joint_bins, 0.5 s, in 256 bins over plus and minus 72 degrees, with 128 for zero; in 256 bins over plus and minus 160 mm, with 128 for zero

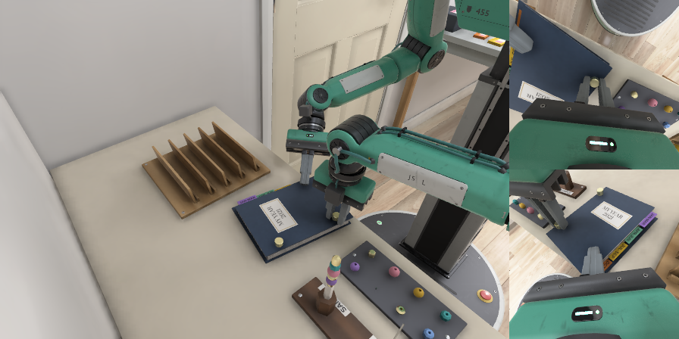R joints -29 1 13 113 58 -55 111, 387 -232 40, 65 52 -56, 62 -78 0, 0. L joints 50 4 -93 86 50 -82 98, 416 -110 41, 0 0 -100, -19 98 0, 17. Torso joints 768. Base. Camera 851 152 617, -46 -58 -67, -77 64 -2

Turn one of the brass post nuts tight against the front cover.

128 128 128 128 128 128 128 0 143 126 111 128 142 141 36 28 127 128 128 128
